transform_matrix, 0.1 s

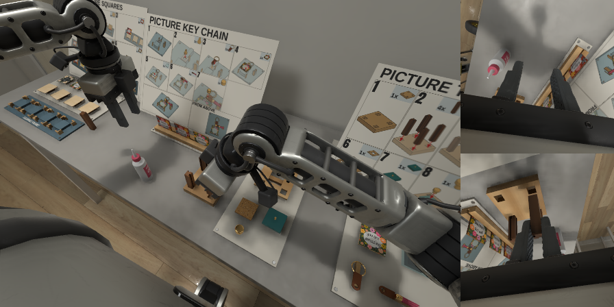R 308 175 89, 4 47 -88, -100 9 0, 13. L 360 420 140, 0 0 -100, 99 17 0, 40. Base. Head 25 50. Camera 110 33 462, 58 27 -77, 42 -91 0
right matrix: -0.084 -0.996 0.042 0.308 -0.880 0.094 0.465 0.175 -0.467 0.002 -0.884 0.089; gripper: 0.013
left matrix: -0.169 0.986 0.000 0.360 0.986 0.169 -0.003 0.420 -0.003 -0.001 -1.000 0.140; gripper: 0.040
base: 0.000 0.000 0.000
head: 0.436 0.874

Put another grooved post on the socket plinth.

right matrix: -0.073 -0.997 0.038 0.309 -0.881 0.082 0.466 0.175 -0.468 0.001 -0.884 0.076; gripper: 0.008
head: 0.435 0.874
